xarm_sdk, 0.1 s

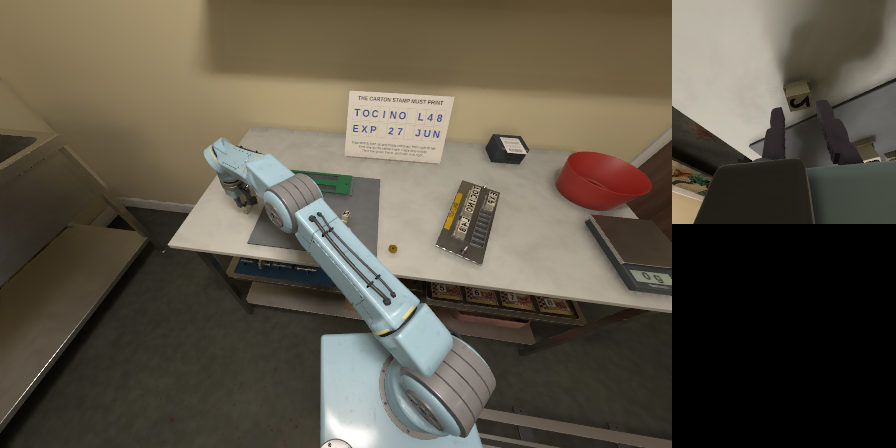R 601 488 858, 4 8 -100, 85 -52 -1, 33. Base. Camera 16 182 1451, 63 -2 -78, -4 -100 0
arm.set_servo_cartesian([600.6, 488.5, 858.4, -179.7, -5.4, 58.7])
arm.set_gripper_position(386)
base.move(0.0, 0.0, 0.0)

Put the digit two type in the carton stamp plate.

arm.set_servo_cartesian([603.2, 487.9, 854.9, -179.7, -5.4, 61.2])
base.move(-0.1, -0.1, 0.0)
